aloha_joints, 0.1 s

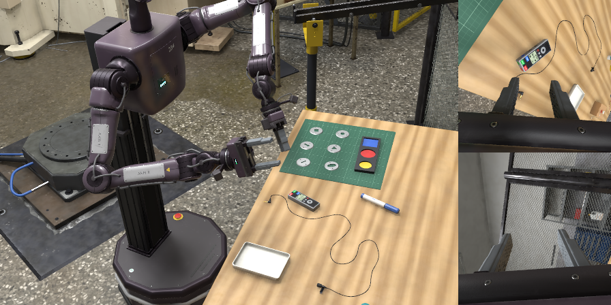R joints 10 41 -21 110 20 -4 -63, 646 -241 330, 92 17 34, 36 -10 -93, 62. L joints 114 26 -126 106 -32 -13 30, 571 9 157, 51 -35 -79, 51 -61 60, 42. Torso joints 740. Camera 1228 -1410 1296, -42 69 -59, 87 48 -7
[1.983, 0.451, -2.201, 1.848, -0.565, -0.227, 0.532, 0.38, 0.171, 0.709, -0.368, 1.912, 0.349, -0.069, -1.103, 0.56, 0.740]

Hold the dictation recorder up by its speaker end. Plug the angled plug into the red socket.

[1.926, 0.482, -2.192, 1.857, -0.483, -0.254, 0.195, 0.38, 0.311, 0.607, -0.499, 1.830, 0.371, -0.294, -1.359, 0.56, 0.739]
